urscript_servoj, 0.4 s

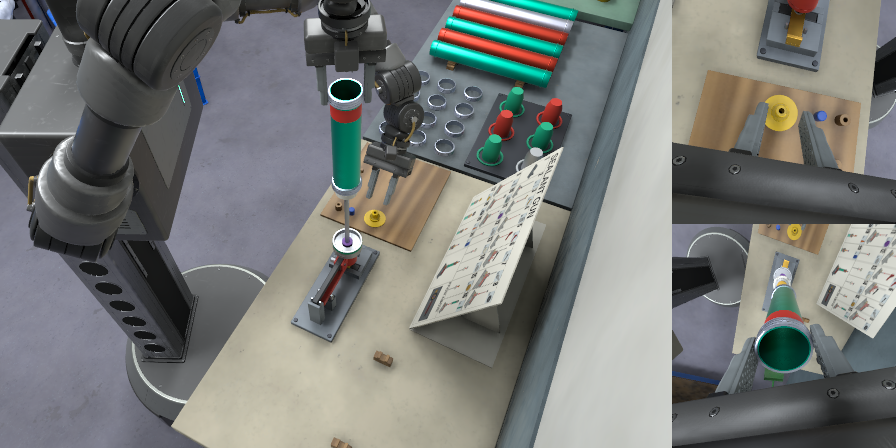R joints 149 3 -115 90 -71 59 -102, 449 -56 554, 0 0 -100, 100 9 0, 56. L joints 87 24 -127 81 -30 32 -140, 520 121 80, -25 -52 -82, -90 43 0, 35. Torso joints 721. Base. Camera 472 -694 1109, -4 58 -82, 100 4 -2
servoj([2.6015, 0.0606, -2.0077, 1.5755, -1.2307, 1.0238, -1.7732]) # right
rq_move(125) # right
servoj([1.5212, 0.4134, -2.2105, 1.4084, -0.5303, 0.5499, -2.4388]) # left
rq_move(174) # left
set_torso([0.721])
set_base([0.000, 0.000, 0.0000])

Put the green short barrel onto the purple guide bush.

servoj([2.5768, 0.0384, -1.9752, 1.5708, -1.2178, 1.0023, -1.7252]) # right
rq_move(139) # right
servoj([1.5216, 0.4129, -2.2102, 1.4095, -0.5307, 0.5485, -2.4377]) # left
set_base([0.000, 0.000, 0.0004])
